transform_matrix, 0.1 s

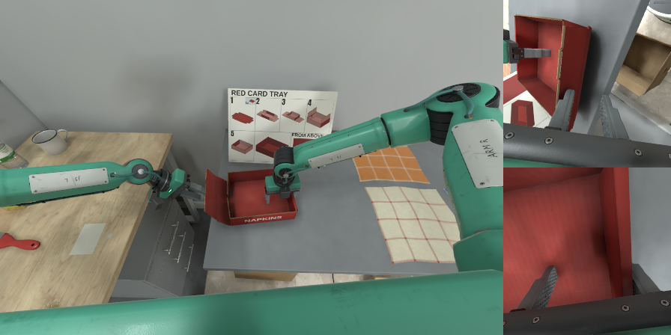R 504 -141 876, 0 -3 -100, 5 -100 3, 84. L 504 140 940, 3 -71 -70, -2 70 -71, 35. Base. Head -4 50. Camera 130 -5 1523, 63 -5 -77, -8 -100 0
right matrix: 0.999 0.045 0.000 0.504 0.045 -0.999 -0.029 -0.141 -0.001 0.029 -1.000 0.876; gripper: 0.084
left matrix: -0.999 -0.019 0.030 0.504 -0.035 0.701 -0.712 0.140 -0.007 -0.713 -0.701 0.940; gripper: 0.035
base: 0.000 0.000 0.000
head: -0.076 0.878

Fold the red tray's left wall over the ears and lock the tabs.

right matrix: 0.999 0.040 -0.006 0.503 0.040 -0.998 -0.057 -0.142 -0.008 0.057 -0.998 0.867; gripper: 0.085
left matrix: -0.999 -0.022 0.026 0.505 -0.034 0.689 -0.724 0.124 -0.002 -0.724 -0.689 0.947; gripper: 0.052
